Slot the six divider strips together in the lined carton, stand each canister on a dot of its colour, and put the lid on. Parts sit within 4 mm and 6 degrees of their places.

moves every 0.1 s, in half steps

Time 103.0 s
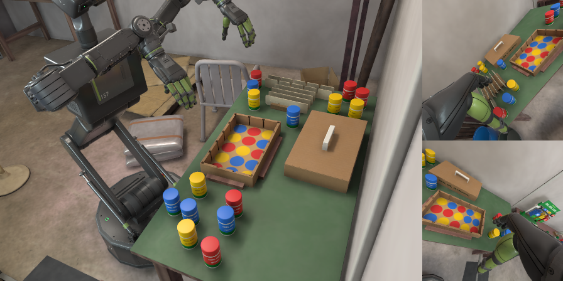C540 R461643471499600499574500433096t515488623i521606624m504606625r487607622l472604602e391605431 L509642560500600500426500568096t515512623i521394624m504394625r487393622l472396602e454618638

R498498499 L498498499
hold
Li501500500r500511501l500502501
Li502500500m501500500r500542494l502524507
Lm502500500r502564467l506554496
Li502500500r503553448l507562468
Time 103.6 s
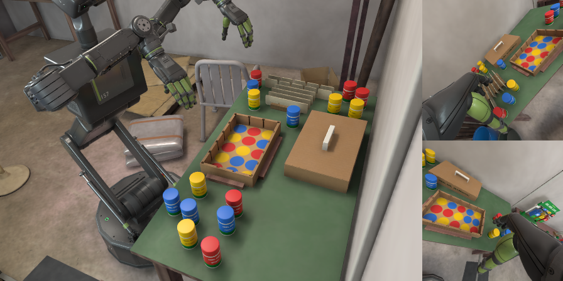C540 R461643471499600499574500433096t515488623i521606624m504606625r487607622l472604602e391605431 L509642560500600500426500568096t515512623i522395624m504394625r487420621l473409608e454618638

Lr502525453l504540454
hold
Lr500500492l501500485
Ll501500497
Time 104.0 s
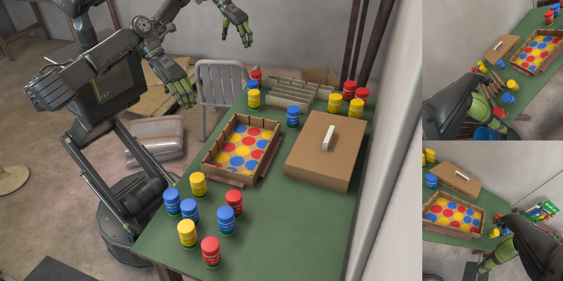C540 R461643471499600499574500433096t515488623i521606624m504606625r487607622l472604602e391605431 L509642560500600500426500568096t515512623i524395624m506394625r490460568l478461564e454618638

Lr500500498l501500498
Ri501500500r500489501l500498501
Ri502500500m501500500r500458494l502476507 Ll500500498
Rm502500500r502436467l506446496 Ll500500498
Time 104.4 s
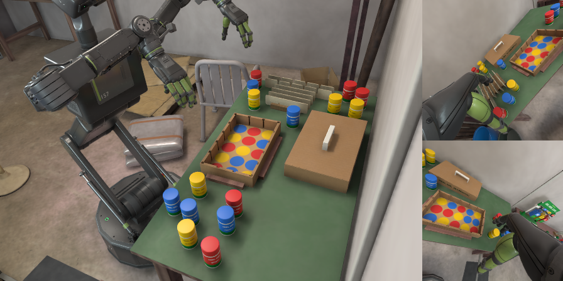C540 R461643471499600499574500433096t515488623i522605624m504606625r487579621l473591608e391605431 L509642560500600500426500568096t515512623i524395624m506394625r490460566l479461561e454618638

Rm502500500r503447447l507438468
Ri501500500r502475452l504460454
hold
Rl501500485
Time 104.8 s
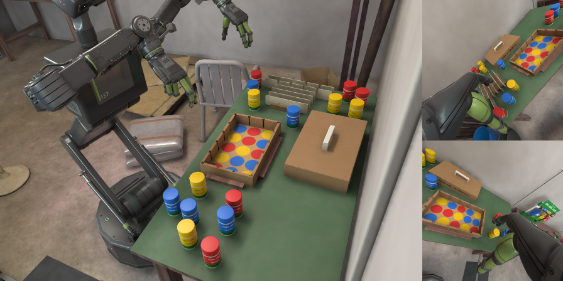C540 R461643471499600499574500433096t515488623i524605624m506606625r490540568l478539564e391605431 L509642560500600500426500568096t515512623i524395624m506394625r490460566l478461560e454618638

Rr500500498l501500497
R498500501l501500498
R497502503504500501500
R496506507509498502500l501500498
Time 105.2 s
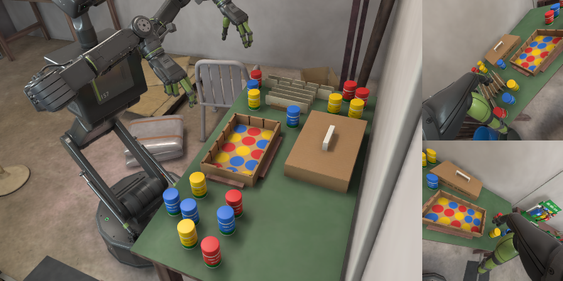C540 R461643471499600501574502433096t515488623i524605624m506606625r490540567l479539562e391605431 L509642560500600500426500568096t515512623i524395624m506394625r490460566l478461560e454618638

R495510512513496502500l500500498e496504495
R492514517518496505500e494504493
R488516524524496505500e493508491
R486518531531496506500e492512488
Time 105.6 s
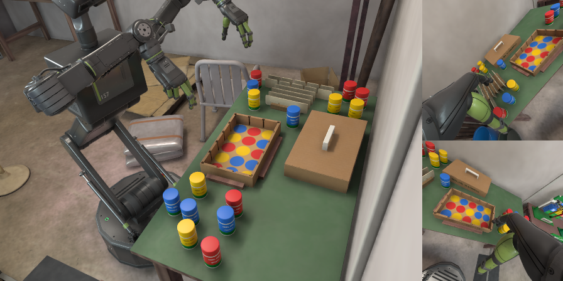C540 R459647477495598517576515437096t515488623i524605624m506606625r490540567l478539560e389607429 L509642560500600500426500568096t515512623i524395624m506394625r490460566l478461560e454618638

R484518538538496508500e492514486
R482516545544496508500e489518482
R481510549548496509500e486520481
R478502554555498509500e486522481
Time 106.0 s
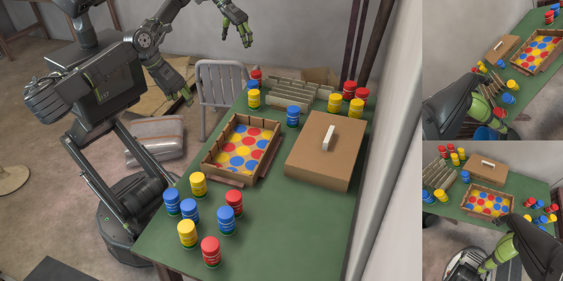C540 R455650489488586549576540448096t515488623i524605624m506606625r490540567l478539560e387610425 L509642560500600500426500568096t515512623i524395624m506394625r490460566l478461560e454618638

R477492557559502510500e483526478
R477478557563504511500e481526478
R480466554570508513500e479526479
R484452546575512514500e477530477
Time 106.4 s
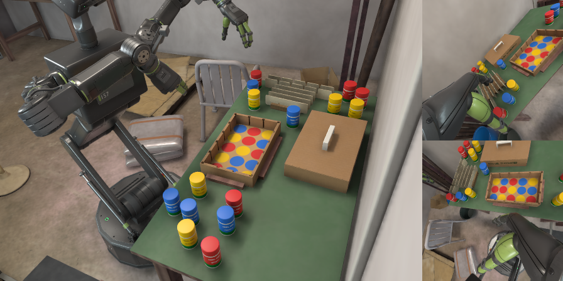C540 R450643503485551585569567472096t515488623i524605624m506606625r490540567l478539560e383616421 L509642560500600500426500568096t515512623i524395624m506394625r490460566l478461560e454618638

R491438536577516515500e474534476
R498426523582522518500e473532479
R509418504583528520500e469532478
R521414479586532523500e467536478
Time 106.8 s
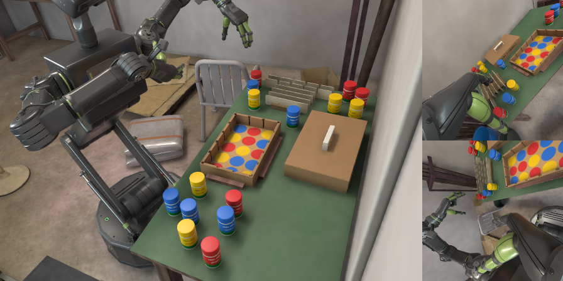C540 R452624507500491600556582508096t515488623i524605624m506606625r490540567l478539560e376622416 L509642560500600500426500568096t515512623i524395624m506394625r490460566l478461560e453618638

R531416456586536525500e465534481
R541426432585540530500e463534481
R548438405585544534500e462538482
R551458381584548538500e460538484
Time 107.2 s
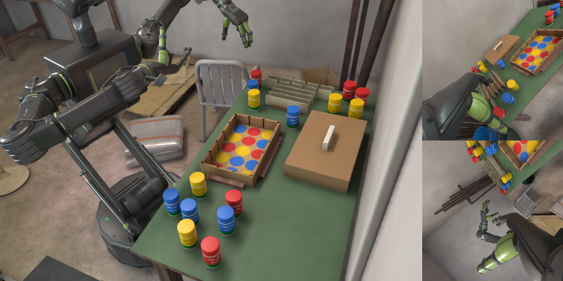C540 R464607489538438569545577545096t515488623i524605624m506606625r490540567l478539560e368630412 L509642560500600500426500568096t515512623i524395624m506394625r490460566l478461560e453618638

R554480360582552541500e459534487
R548502341582554545500e453524488
R539522323582556547500
R522542315582558547500
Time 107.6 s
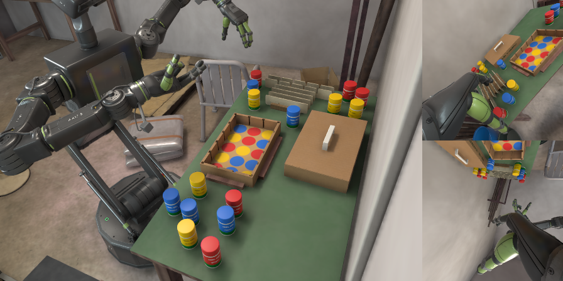C540 R475609451577436502545557569096t515488623i524605624m506606625r490540567l478539560e358635409 L509642560500600500426500568096t515512623i524395624m506394625r490460566l478461560e453618638

R502560310582558547500e451514495
R480580321580556548500e447514496
R459594341580554548500e450508500
R440602361578552546500e449506502
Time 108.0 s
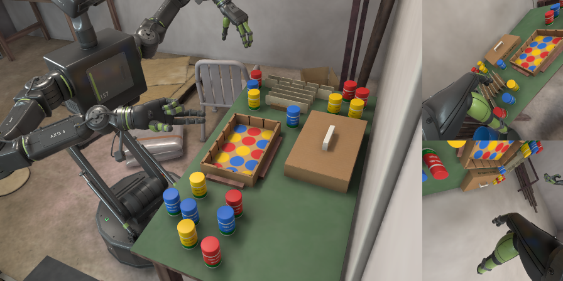C540 R472626415581477447558534574096t515488623i524605624m506606625r490540567l478539560e346638408 L509642560500600500426500568096t515512623i524395624m506394625r490460566l478461560e453618638

R423610385576548547500e449506504
R413606413575544543500e453506503
R404598434572544540500
R399586452569542538500
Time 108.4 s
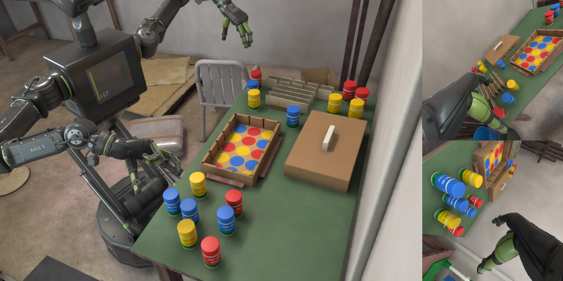C540 R449655392551545427576515563096t515488623i524605624m506606625r490540567l478539560e335639409 L509642560500600500426500568096t515512623i524395624m506394625r490460566l478461560e453618638

R396564465568540533500
R397544473564538527500
R401526482560538522500
R408512491557536517500
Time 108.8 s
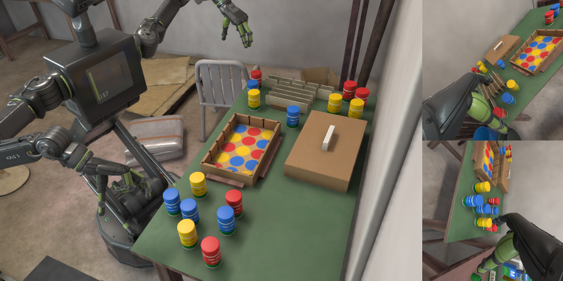C540 R426665388520583449590505543096t515488623i524605624m506606625r490540567l478539560e325638411 L509642560500600500426500568096t515512623i524395624m506394625r490460566l478461560e453618638

R416500497552532514500
R423490501547528512500
R433486505542526509500
R442486508538522508500
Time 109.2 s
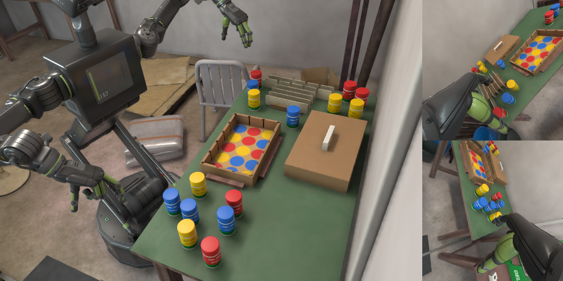C540 R409664390505597478597501524096t515488623i524605624m506606625r490540567l478539560e317637414 L509642560500600500426500568096t515512623i524395624m506394625r490460566l478461560e453618638

R451484510533518507500
R461484509526514505500
R471486506521510502500
R479490506515506502500
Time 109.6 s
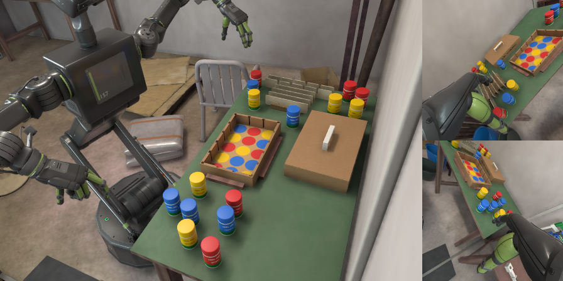C540 R401662392501600496599500515096t515488623i524605624m506606625r490540567l478539560e313637416 L509642560500600500426500568096t515512623i524395624m506394625r490460566l478461560e453618638

R487494504509504502500
R494496502504502501500
hold
hold
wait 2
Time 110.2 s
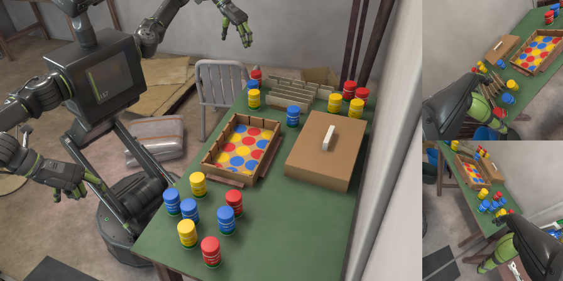C540 R399661393500600500599500513096t515488623i524605624m506606625r490540567l478539560e312637416 L509642560500600500426500568096t515512623i524395624m506394625r490460566l478461560e453618638

L502504501501506502500e506514500
L502512501502512506500e514520498
L504520501502520508500e522526496
L504526499501530510500e529536494
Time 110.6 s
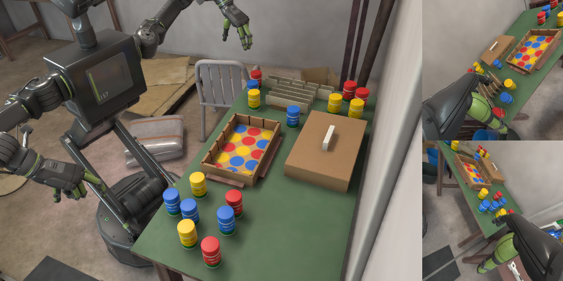C540 R399661393500600500599500513096t515488623i524605624m506606625r490540567l478539560e312637416 L509645560497600501433497574096t515512623i524395624m506394625r490460566l478461560e456621637

L504532493501540512500e538544489
L502536485499550511500e546546480
Re498494501 L500536479499558511500e551546475
L500534471496566507500e559540465
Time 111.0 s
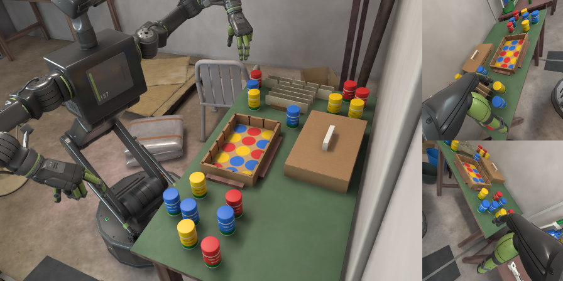C540 R399661393500600500599500513096t515488623i524605624m506606625r490540567l478539560e312637416 L509652558489599504464493593096t515512623i524395624m506394625r490460566l478461560e466631634

L498530463493572504500e559534460
L497524459492576502500
L496516455491576498500
L495510454489574497500
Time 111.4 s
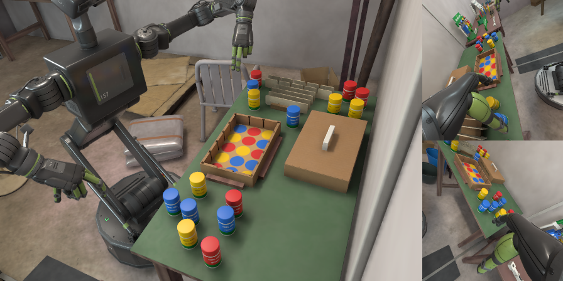C540 R399661393500600500599500513096t515488623i524605624m506606625r490540567l478539560e312637416 L509658549490599504520498598096t515512623i524395624m506394625r490460566l478461560e478638623

L496502457486568496500
L497498461486562496500
L496494466488552495500
L496492472490542495500
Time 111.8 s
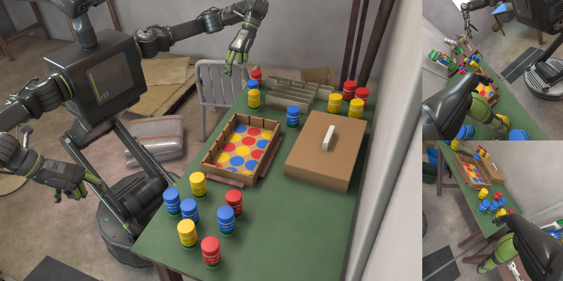C540 R400661393500600500599500513096t515488623i524605624m506606625r490540567l478539560e312637416 L508658540493600498563505578096t515512623i524395624m506394625r490460566l478461560e488642610

L497492482493530496500
L497494490495518497500
Le499468502
L498498501
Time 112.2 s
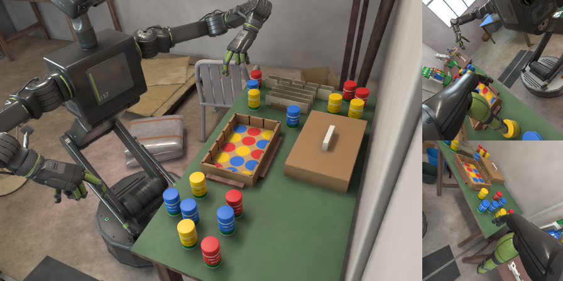C540 R400661393500600500599500513096t515488623i524605624m506606625r490540567l478539560e312637416 L508657537495600495574507567096t515512623i524395624m506394625r490460566l478461560e491643605

Le495468510
Le495468510
Le495468510
hold
hold
L498496501
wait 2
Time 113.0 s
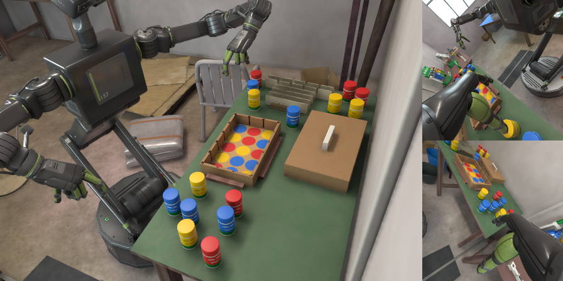C540 R400661393500600500599500513096t515488623i524605624m506606625r490540567l478539560e312637416 L508657537495600495574507567096t515512623i524395624m506394625r490460566l478461560e491643605

L499498502
hold
B501501501
B509503507
B521508518
B533513529
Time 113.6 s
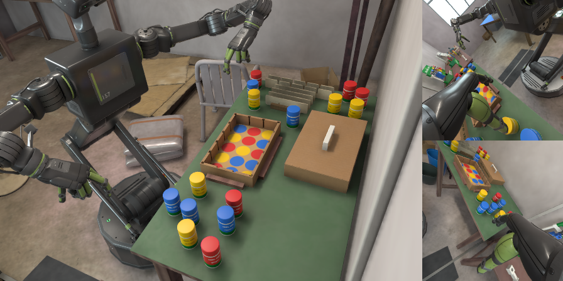C540 R405660392501600500599499516096t515488623i524605624m506606625r490540567l478539560e319637413 L510656539496600495572506569096t515512623i524395624m506394625r490460566l478461560e493643607

B543518537
B550521542
B553523546
B553523546
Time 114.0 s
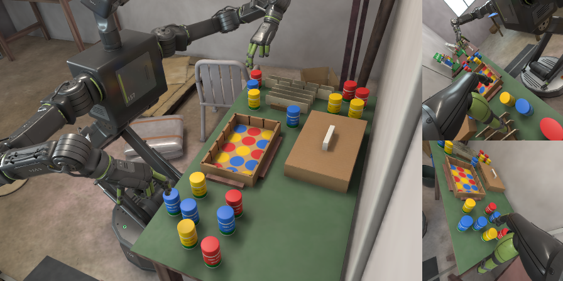C540 R447661389500600500596500528096t515488623i524605624m506606625r490540567l478539560e356637400 L532657548496600495563507577096t515512623i524395624m506394625r490460566l478461560e505643614

B550521543
B543518538
B534514530
B523509520
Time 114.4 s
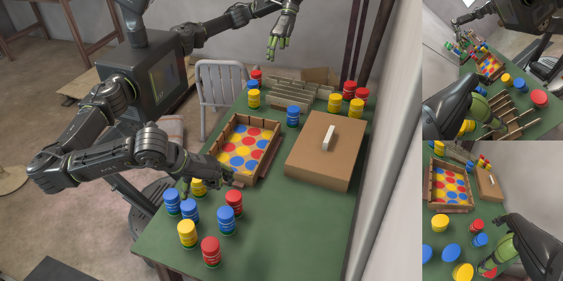C540 R484661392499600500592501539096t515488623i524605624m506606625r490540567l478539560e392637392 L550657560496600494554507584096t515512623i524395624m506394625r490460566l478461560e515643622

L492496500 B510504509
hold
hold
hold
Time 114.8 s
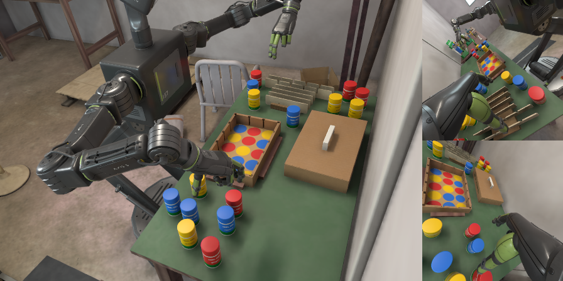C540 R487661393500600500591500541096t515488623i524605624m506606625r490540567l478539560e397637391 L551657562497600494552507585096t515512623i524395624m506394625r490460566l478461560e515643623

hold
hold
hold
hold
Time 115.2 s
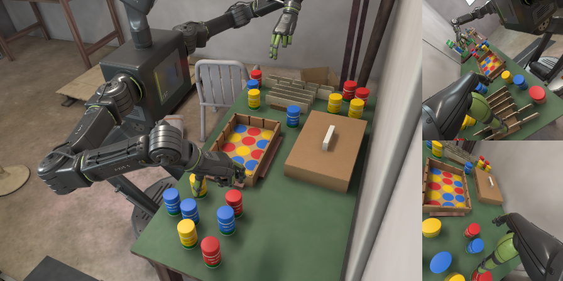C540 R488661393500600500591500541096t515488623i524605624m506606625r490540567l478539560e397637391 L552657562497600494552507585096t515512623i524395624m506394625r490460566l478461560e516643623

hold
L502506499t500491501i500512501m500509500
L509514495t500488501i500515501m500512500
L518524491t500488501i500513500m500512500
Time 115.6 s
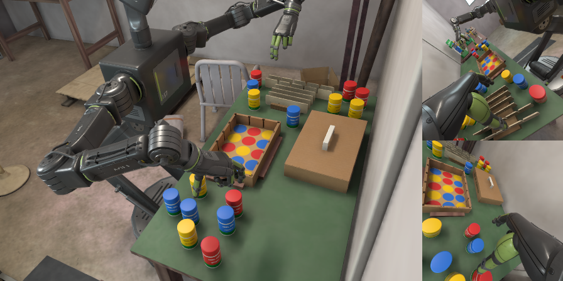C540 R488661393500600500591500541096t515488623i524605624m506606625r490540567l478539560e397637391 L552659562497600494552507585087t515505624i524405626m506401625r490460566l478461560e516644622

L524534489t500488500i500511500m500512500
L532546487t500487500i500512500m500512500
L537554483t500487500i500513500m500512500
L542560480t500488500i500512500m500512500
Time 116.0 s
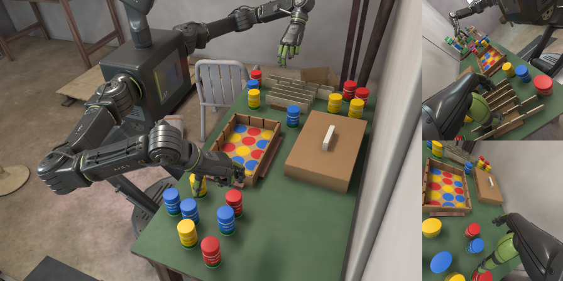C540 R488661393500600500591500541096t515488623i524605624m506606625r490540567l478539560e397637391 L559669558496600494552507585057t515490624i524420625m506416625r490460566l478461560e520647618

L544564479t500489500i500512500m500512500
L539560483t500490500i500512500m500512500
L532552487t500491500i500512500m500512500
L521540492t500491500i500506500m500512500
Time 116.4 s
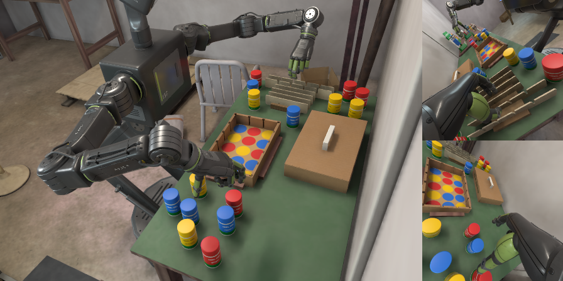C540 R488661393500600500591500541096t515488623i524605624m506606625r490540567l478539560e397637391 L569682554496600494552507585031t515478624i524434626m506430625r490460566l478461560e524652612

L509530495t500490500i500505500m500505500
L503518497t500496500m500505500
L500510500t500496500
Lt500498499i500502499m500502499
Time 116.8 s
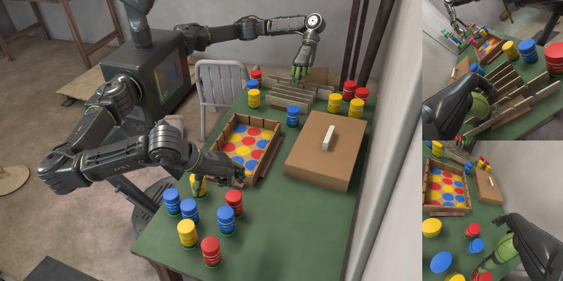C540 R488661393500600500591500541096t515488623i524605624m506606625r490540567l478539560e397637391 L570687553496600494552507585017t515470625i524439626m506438626r490460566l478461560e525654610

Lt501490497i499505498m500505498r500500498l501500498
Lt500497499i500501499m500502499r501500500l501500499
Lt500493498i499503499m500504499r500500498l500500498
Lt501490497i499504499m500505498r500500497l500500497
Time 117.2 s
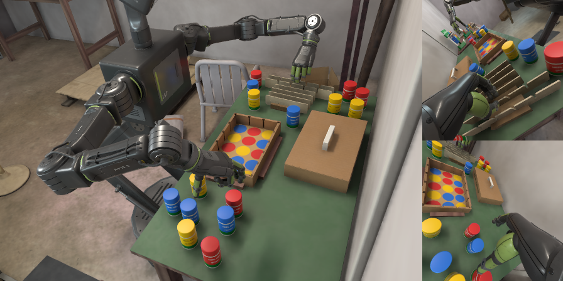C540 R488661393500600500591500541096t515488623i524605624m506606625r490540567l478539560e397637391 L570687553496600494552507585008t515464623i523442624m506441624r490460565l479461559e525654610

Lt501488497i499506499m500506498l501500497
L498500501t501493498i500503499m500503499r500500497l501499497
L498508501t499511504i501494502m500494503r500500502l500500502
L498516499500502500500r500499504
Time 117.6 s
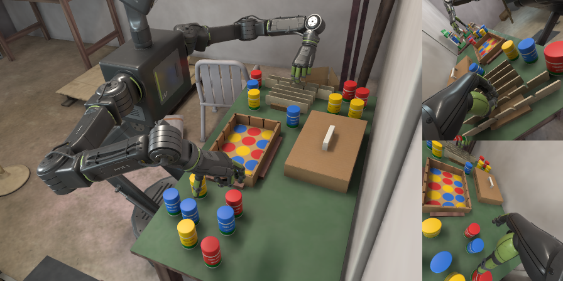C540 R488661393500600500591500541096t515488623i524605624m506606625r490540567l478539560e397637391 L570688553496600494552507585000t516457621i523444624m506445623r490460562l479461556e524654610

L498522499t499510503l500500504
L498524501r500500502l500500502e499500502
L498518501
L499510502
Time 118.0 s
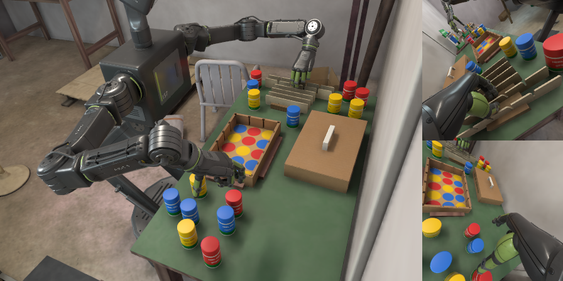C540 R488661393500600500591500541096t515488623i524605624m506606625r490540567l478539560e397637391 L570692553496600493553508585012t515467624i524439625m506440625r490460566l478461560e524654611

L499510502502500499500
Lm501498500
hold
hold
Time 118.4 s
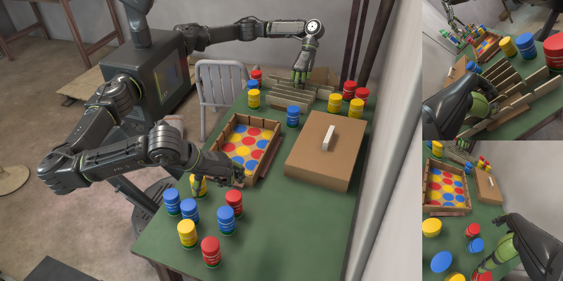C540 R488661393500600500591500541096t515488623i524605624m506606625r490540567l478539560e397637391 L570692553497600493553508585012t515467624i524439625m506440624r490460566l478461560e524655611

L499510502t500495500i500505500m500503501
hold
Li500505500
Lt500496500i500506500m500504501
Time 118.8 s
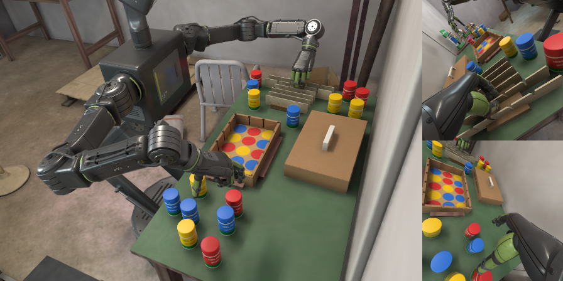C540 R488661393500600500591500541096t515488623i524605624m506606625r490540567l478539560e397637391 L570692553497600493553508585005t515463624i524443626m506442625r490460566l478461560e524655611

Lt500496500i500505500m500504500
Lt500501500i500505500m500505500
L499508504i500502500m500505500
L499492502t501492497i498506497m500502498r500500499l501500499
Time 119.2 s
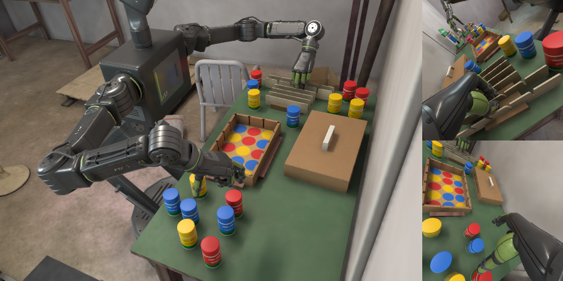C540 R488661393500600500591500541096t515488623i524605624m506606625r490540567l478539560e397637391 L570694553496600494553507585001t515463625i524447627m506447626r490460566l478461560e524655611

L498478501t502483494i497508496m499504497r500500497l501500497
L498468501t502477491i497509495m499506495
L498458501i498508496m499505497r500500497
L498446501i498510495m500506497r500500497l501500497
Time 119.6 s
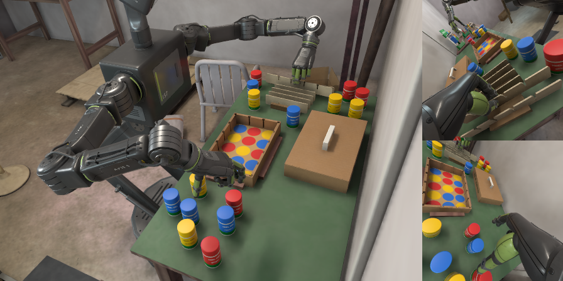C540 R488661393500600500591500541096t515488623i524605624m506606625r490540567l478539560e397637391 L570688553497600494553507585000t514460624i523448626m506447624r490460563l479461557e525653610

L500430500t503480492
L499414498m500508496r500500497
L489422484500490500500t503481493r500500497l500500498
L471452458500476500500
